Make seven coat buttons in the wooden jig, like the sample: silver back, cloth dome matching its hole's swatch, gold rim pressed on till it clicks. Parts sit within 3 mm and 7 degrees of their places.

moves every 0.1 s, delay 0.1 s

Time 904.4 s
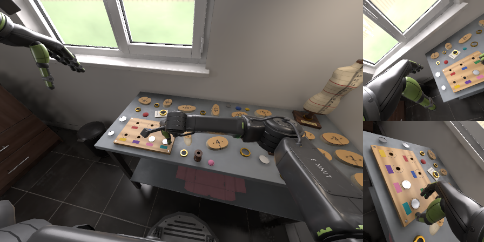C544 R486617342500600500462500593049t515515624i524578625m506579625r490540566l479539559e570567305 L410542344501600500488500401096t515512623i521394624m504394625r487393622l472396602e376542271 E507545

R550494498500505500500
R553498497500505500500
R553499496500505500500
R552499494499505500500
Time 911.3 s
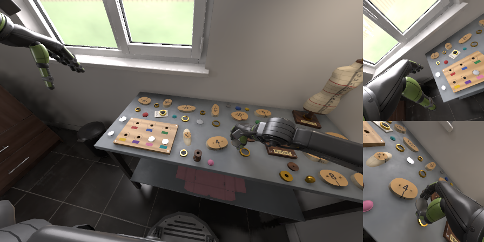C544 R561615334500600499492501600036t515521624i523571625m506572625r490543556l478542551e626561265 L410542344501600500488500401096t515512623i521394624m504394625r487393622l472396602e375543272 E507545

R450499520500496501500
R449499519500496500500e464501541
R449498519501496500500
R450498519501496500500t500512498i500494499m500493498
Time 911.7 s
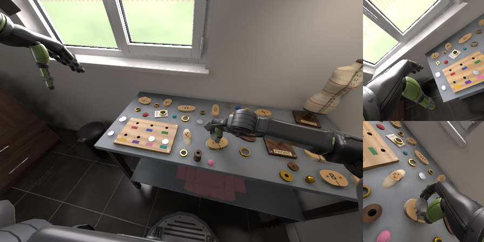C544 R538615343500600499486501599036t515521624i523571625m506572625r490543556l478542551e611564285 L410542344501600500488500401096t515512623i521394624m504394625r487393622l472396602e375542271 E507545

R450499519501496500500t501514497
R450499519501496500500t501516497i499493499m500492498
R449499520500495501500t501517496i499492498m500491497
R450499520500495501500
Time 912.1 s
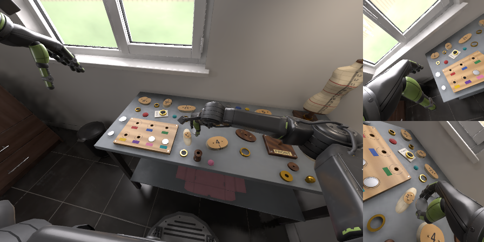C544 R516615352500600500479500598035t515521624i524570625m506572625r490543556l478542551e592564298 L410542344501600500488500401096t515512623i521394624m504394625r487393622l472396602e375542271 E507545

R450499519501496501500
R452500519501496500500
R457501517501496500500
R463503514501496501500
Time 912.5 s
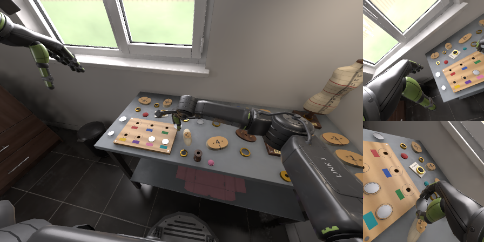C544 R493615361500600499473501596035t515521624i524570625m506572625r490543556l478542551e571564306 L410542344501600500488500401096t515512623i521394624m504394625r487393622l472396602e375542271 E507545

R475505510
R486504506501499500500
R495502503501499500500
hold
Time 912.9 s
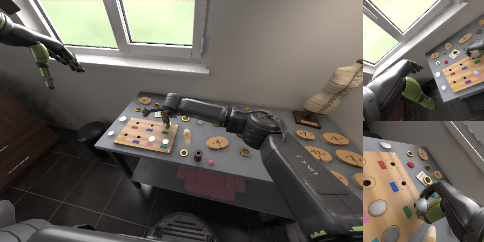C544 R481617366500600499469501595035t515521624i524570625m506572625r490543556l478542551e557565307 L410542343501600500488500401096t515512623i521394624m504394625r487393622l472396602e376542271 E507545

R501499499501500501500
hold
hold
hold
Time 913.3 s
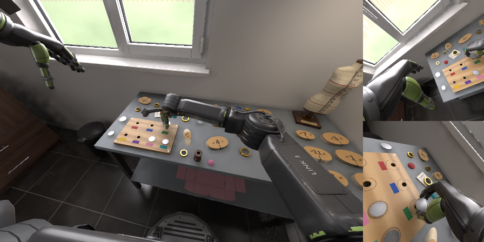C544 R481618366500600500468500595035t515521624i524570625m506572625r490543556l478542551e557565307 L410542344501600500488500401096t515512623i521394624m504394625r487393622l472396602e375542271 E507545

hold
hold
R502499498
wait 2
Rt502517497i499493499
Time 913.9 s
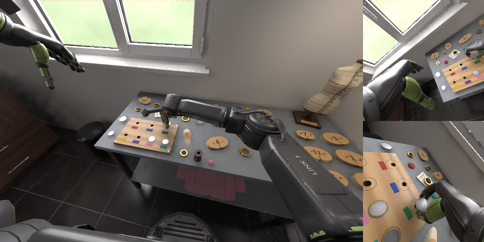C544 R481618366500600500468500595035t515521624i524570625m506572625r490543556l478542551e558565307 L410542344501600500488500401096t515512623i521394624m504394625r487393622l472396602e375542271 E507545

hold
R501503499
R500513500
R499517499
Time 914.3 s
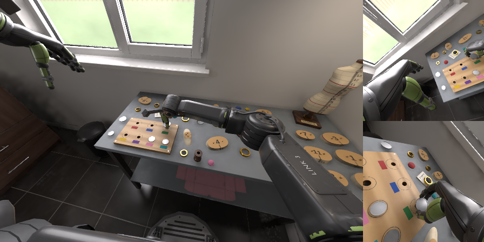C544 R481619366500600500468500595035t515521625i524570625m506572625r490543556l478542551e558565307 L410542344501600500488500401096t515512623i521394624m504394625r487393622l472396602e375542271 E507545

R499511499
R500504499
hold
hold
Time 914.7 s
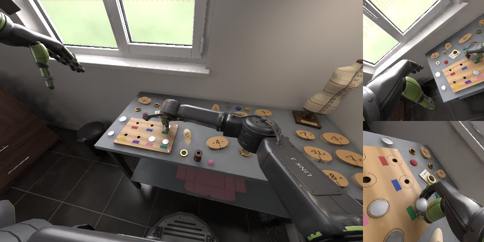C544 R480624366500600500468500595035t515521625i524570625m506572625r490543556l478542551e556568306 L410542344501600500488500401096t515512623i521394624m504394625r487393622l472396602e375542271 E507545

hold
R502499499
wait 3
Rt501508498i499496499m500496499
Rt499500500i500499500m500499500
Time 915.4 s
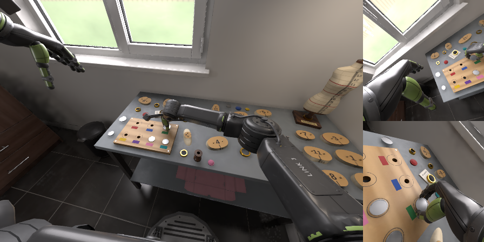C544 R481624366500600500468500595035t516521625i524570625m506572625r490543556l478542551e557568306 L410542344501600500488500401096t515512623i521394624m504394625r487393622l472396602e375542271 E507545

Rt500498500i500502500m500502500
Rt500497500i500505500m500504500
Rt500496500i500507500m500506500r500499502l500499501
Rt500496500m500505500r500496504l501498505
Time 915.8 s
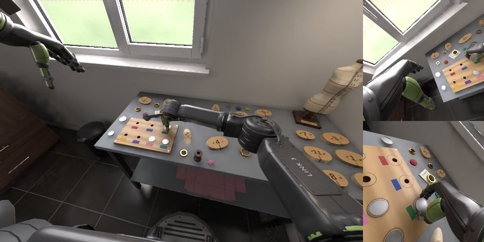C544 R481624366500600500468500595041t515518625i524574625m506575625r490543556l478542551e557568306 L410542344501600500488500401096t515512623i521394624m504394625r487393622l472396602e375542271 E507545

Rm500502500r500499505l500499503
Rt500498500r500499503l501499505
Rm500499500r500501504l501499504
Ri500499500
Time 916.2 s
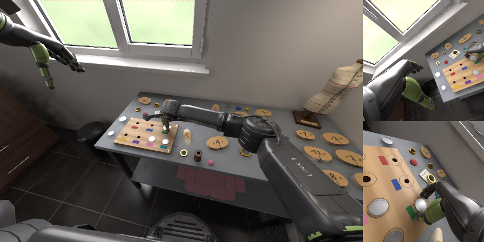C544 R481624366500600500468500595048t515515625i524578626m506578625r490541561l478540556e557568306 L410542344501600500488500401096t515512623i521394624m504394625r487393622l472396602e375542271 E507545

Rr500501503l500499502
R501498499t499500500r500500502
R501494499l500500501
R501488499t500501500r500499501
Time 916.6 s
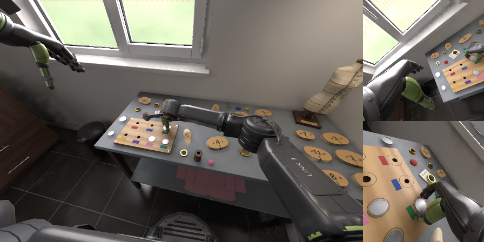C544 R481624366500600500468500595048t515515625i524577626m506577625r490541565l478539559e557568306 L410542344501600500488500401096t515512623i521394624m504394625r487393622l472396602e375542271 E507545

R501484499r500499501
R501481499
R501484499t500501500
hold
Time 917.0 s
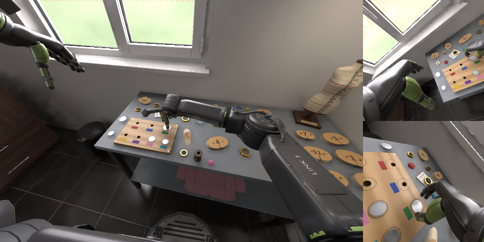C544 R481617366500600500468500595047t515515625i524577626m506577625r490540566l478539559e557565307 L410542344501600500488500401096t515512623i521394624m504394625r487393622l472396602e375542271 E507545

hold
hold
Rt500499500i499502500m500499500
Rt500493501i498509501m499491497
Rt500484501i495519501m499475480
